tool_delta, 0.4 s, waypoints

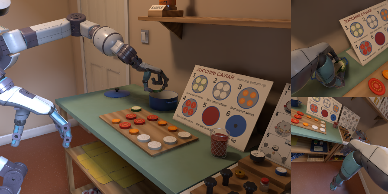R -301 357 686, 0 100 0, 100 0 9, 119, tips 21 -14 152, 30 130 154, 6 130 155. L 62 419 1374, 21 96 -19, -92 13 -37, 32, tips 23 -22 139, 23 -95 142, 9 -55 84. Base. Camera 543, 0 32 95, 100 0 0

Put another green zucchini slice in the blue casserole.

R500500500 L466426511515518464497t500497500i500503500m500500500
